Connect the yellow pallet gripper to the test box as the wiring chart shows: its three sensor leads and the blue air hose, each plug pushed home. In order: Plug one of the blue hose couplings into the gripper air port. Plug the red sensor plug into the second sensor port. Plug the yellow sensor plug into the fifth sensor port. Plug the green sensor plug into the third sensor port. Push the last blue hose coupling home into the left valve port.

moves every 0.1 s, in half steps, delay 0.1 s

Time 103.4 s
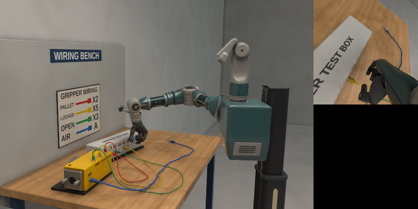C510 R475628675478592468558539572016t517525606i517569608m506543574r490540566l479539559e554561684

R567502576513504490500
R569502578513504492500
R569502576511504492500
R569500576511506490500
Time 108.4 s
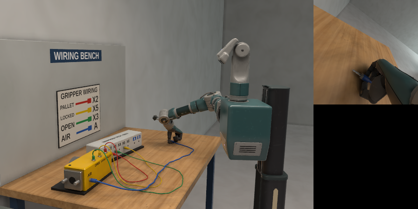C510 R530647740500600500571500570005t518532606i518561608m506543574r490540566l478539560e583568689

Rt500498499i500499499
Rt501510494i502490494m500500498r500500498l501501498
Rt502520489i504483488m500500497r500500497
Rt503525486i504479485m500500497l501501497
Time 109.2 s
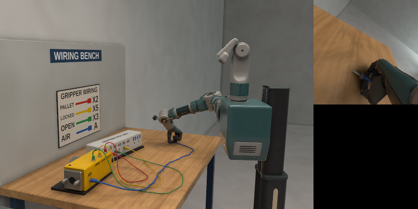C510 R530647740500600500571500570001t518535605i519559607m507543569r490540562l479540556e583568689

Ri505477484m500500497l500500498
hold
R502486498m500500497r500501497l500501498
R502472498
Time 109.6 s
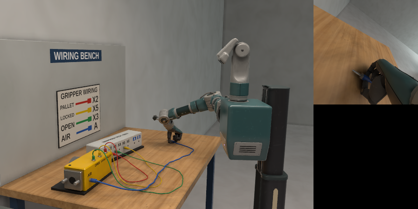C510 R530646740500600500571500571001t518535605i519559607m507543566r490540559l479540553e583568689

R501456496
R499442492m500501498r500501499l500501498
R490446473494498503500
R477462449489496506500
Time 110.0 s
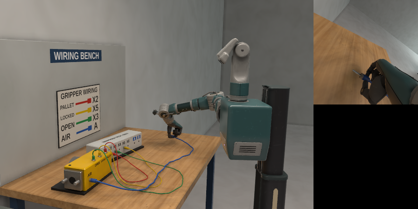C510 R528635736498600497570503571001t518535605i519559607m507544563r490542557l478542551e587568689

R466478430485494508500r499501499
R459488417483494512500
R456492409482494513500
R457492407482492513500
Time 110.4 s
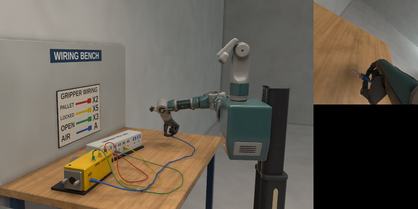C510 R518632717490598485566518573001t518535605i519559607m507545563r489542556l478542551e587567689

R455494407482492513500
R456494409480494513500
R456494409479494511500
R456494409482492513500
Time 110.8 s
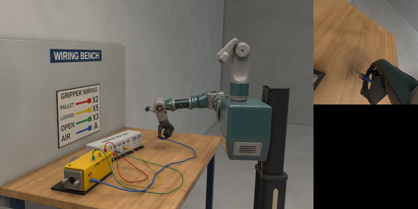C510 R508631697483594471560534573001t518535605i519559607m507545563r489542556l478542551e584567689

R455494407482492513500
R457494409480494513500
R451504434483494510500
R443522469489496508500
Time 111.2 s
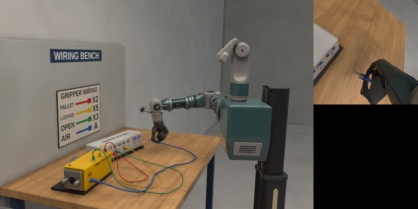C510 R497632681477588458553547570001t518535605i519559607m507545563r489542556l478542551e577566689

R445530499
R454524516
R464512519498500500500
R470502516
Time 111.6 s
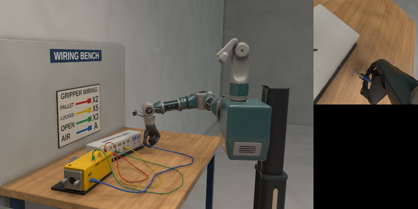C510 R487637683477587456553549569001t518535605i519559607m507545563r489542556l478542551e567567688

R481498511
hold
hold
hold
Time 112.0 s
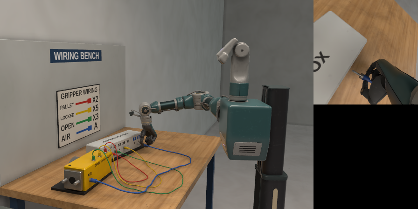C510 R485637685476587456552549569001t518535605i519559607m507545563r489542556l478542551e565567687

hold
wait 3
R500498500
R498496502500502500500
R494496503500504500500
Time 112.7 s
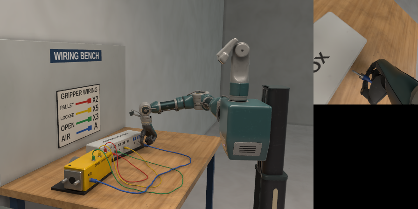C510 R484636686476587456553549569001t518535605i519559607m507545563r489542556l478542551e564567687

R492494503500504500500
R492496503
R492498503
R492498503
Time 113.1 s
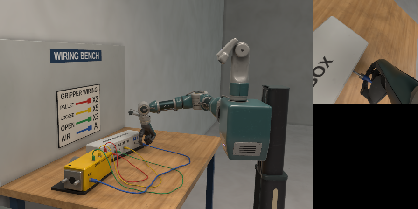C510 R482636687475587457554549568001t518535605i519559607m507545563r489542556l478542551e562567687

R492498503
R492498503
R492498503
R492498503
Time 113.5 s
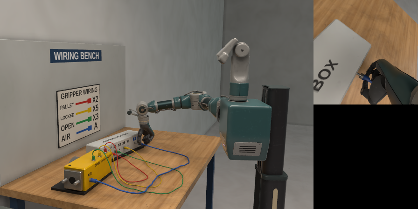C510 R480636688475587457554549568001t518535605i519559607m507545563r489542556l478542551e560567686

R492498503
R492498501
R492496501
R504498497
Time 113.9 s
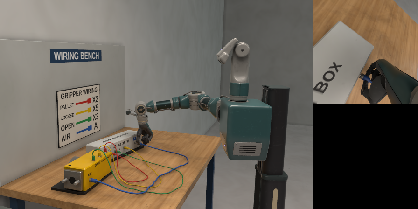C510 R479636689476587457554549568001t517535605i519559607m507545563r489542556l478542551e558567685

hold
R502498498
hold
R502496498
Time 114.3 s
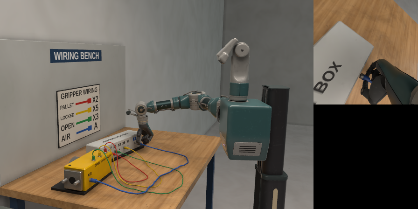C510 R479636689475587457554549568001t517535605i519559607m507545563r489542556l478542551e559567686

hold
R500496498
R498496498
R494496499
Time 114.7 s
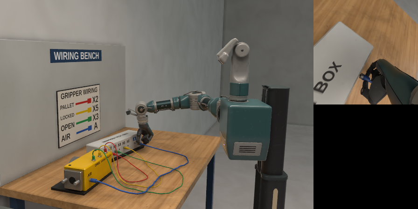C510 R479636689475587457554549568001t517535605i519559607m507545563r489542556l478542551e559567686

R490496499
R486496502
R484496504
R483496506i506476482m500501500r500501500
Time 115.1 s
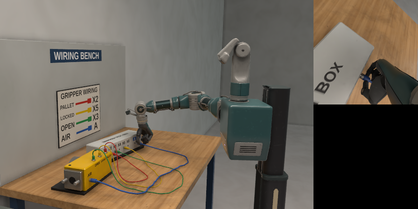C510 R478636689476587457555549568001t516536605i518559607m507545563r489542556l478542551e557567685

R479496507
R477494507
R480494503
R478492503
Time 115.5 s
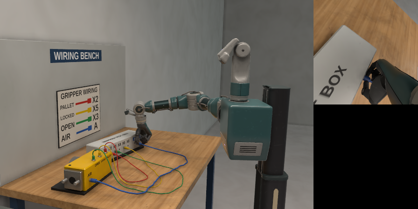C510 R477636690476587457555549568001t515536605i518559608m507545563r490543556l478542551e555567684

R476492505
R476494505
R482494500
R488492500
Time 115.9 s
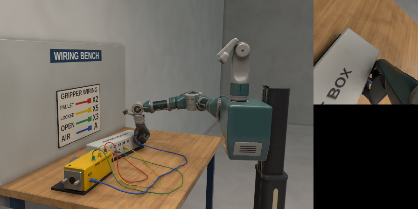C510 R474636692476587457555549568001t514537604i518560608m507545563r490543556l478542551e553568684

hold
hold
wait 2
R491492495
R493492495
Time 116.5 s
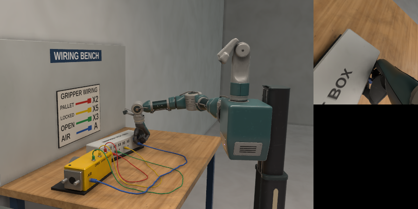C510 R474636692476587457555549568001t515537604i518560608m507545563r490543556l478542551e553568684

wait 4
R493490493
Rt506521487
hold
hold
hold
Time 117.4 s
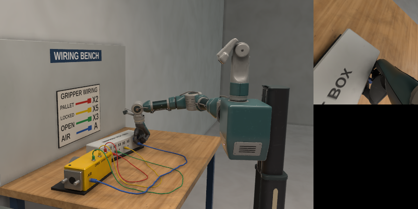C510 R474636692476587457555549568001t515537604i518560608m507545563r490543556l478542551e554567684

R491490493
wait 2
R497494494
R504496497t504516491i504480486
Rt501506497i501492496
Rt499500500i500500501
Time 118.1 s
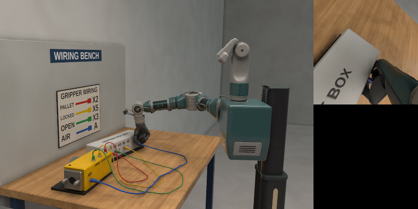C510 R474636692475587457554549568001t515536604i518560608m507545563r490543556l478542551e554567684

Rt500499500i500501500
R501498496t500498500i500501499
Rt500497500i500501499
Rt500496500i499502499
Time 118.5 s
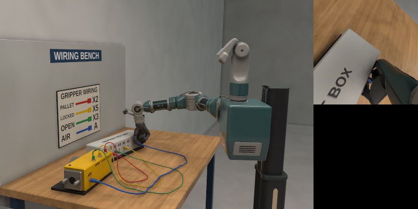C510 R474636692475587457554549568005t514534605i518563609m507545563r490543556l478542551e554567684

hold
Rt500499500
hold
R504498497
R509498495
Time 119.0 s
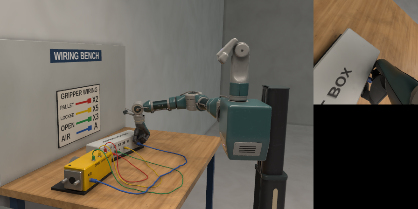C510 R474636691475587457554549568008t514532605i517565608m507545563r490543556l478542551e554567684

R515498492m500500501r500500501l500500501
R511498494t502499501m500499505r500498503l500498504
Rt502498501m500498507r500499503l500499503
Rt502498501m500498508r500498506l501498505
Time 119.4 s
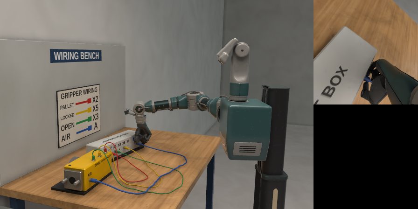C510 R476636691475587457554549568009t516530605i517565608m507544568r490542559l478540554e556567685

Rt502504501i501495500m500499507r500499507l501499506
hold
Ri501494500
Ri500500499
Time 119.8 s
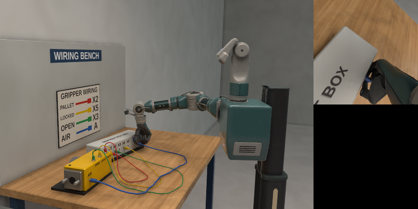C510 R476636691475587457554549568003t517533607i518561609m507543574r490541566l478539559e556567685

Rt501506496i502490494m500500499r500500499l500500499
Rt502516490i504482488m500500497r500500497l501500497
Rt503523484i505475482
Ri505477484m500500497r500500497
Rt504523485i506476484m500500497r500500497l501501498
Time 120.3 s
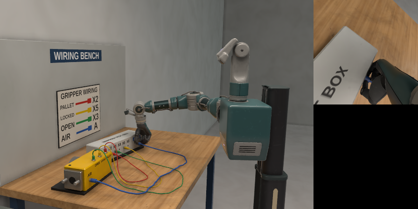C510 R476636691475587457554549568001t517536605i518559607m507543571r490541563l479539557e556567685

Ri505476484m500500497l501500498
Rm500500497r500500497l500500498
Ri506476483m500500497l500500498
Rm500500497r500501497l500500498
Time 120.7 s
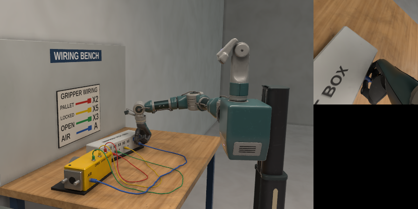C510 R476636691475587457554549568000t518536605i518560608m507543568r490540560l479539554e556567685

hold
Rm500501497r500501498l500501498
R500498500
R496498501
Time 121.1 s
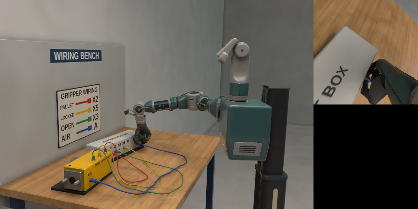C510 R476636691475587457554549568001t517536605i518560608m507544564r490541558l479540552e556567685

R492498503m500501499r500501499l500501499
R489498506
R487498506
R485498506
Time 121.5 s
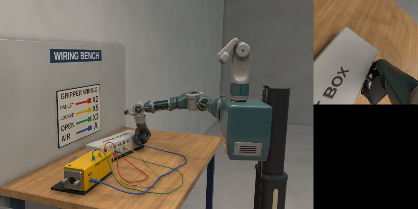C510 R475636691476587457554549568001t516536605i518560608m507545563r490542556l478541551e554568684

R485496508
R487496506
R487496506
hold
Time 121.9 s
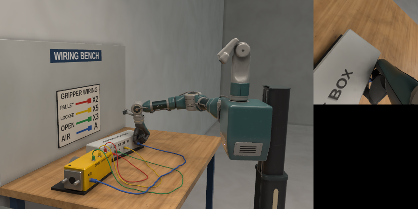C510 R474636692476587457555549568001t515537605i518560608m507545563r490542556l478541551e552568683

R487498506
hold
hold
R492496503500500500500
R498496500t505517490i504480487r500501499
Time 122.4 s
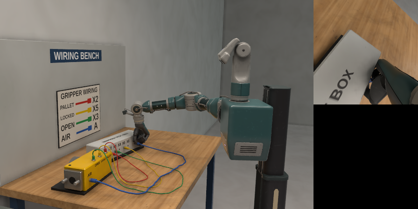C510 R474636692475587457555549568001t514537605i518560608m507545563r490542556l478541551e552568683

R502496498500500500500t502506497i502492497r500501500
R503496496t500499500i500500501r500499500
R503496494i499501500r500499500
Rt499499500i499501499
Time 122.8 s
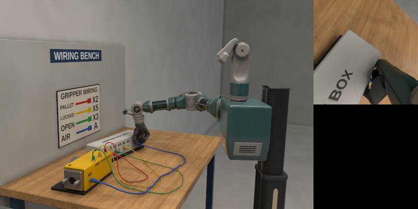C510 R474636692475587457555549567003t515535605i518562609m507545563r490542556l478541551e553568684

R503498496t500498500i500501499
R505498495
Rt500492500i499506499m500499504r500500503l500499501
Rt502492501i499508499m500498507r500499504l501498505
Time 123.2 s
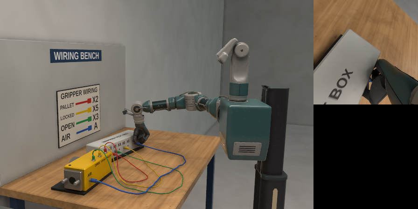C510 R474636692476587457555549568006t514533605i518564609m507545563r490542556l478541551e554568684

Rt502493501i499507499m500498507r500497505l500499504
Ri500502500m500500506r500499506l500499503
Ri500499500m500501505l500500502
R504496499t501499500r500501503
